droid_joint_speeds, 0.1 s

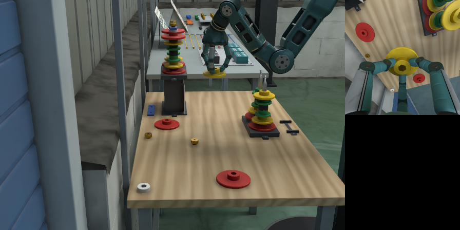R joints -1 23 120 -31 -112 -151, 479 -43 283, -1 1 -100, -67 74 1, 33, tips 0 -26 152, 21 12 152, -21 12 152. Torso joints 752. Base. Camera 576 1466 650, 4 -94 -35, -100 -4 -1

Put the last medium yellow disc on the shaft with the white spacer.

[0.01, 0.01, -0.02, 0.01, 0.01, 0.00, 0.87, 0.000, 0.000, 0.000, 0.000, 0.000, 0.000, 0.000, 0.000, 0.000, 0.000, -0.242, 0.006, -0.59]
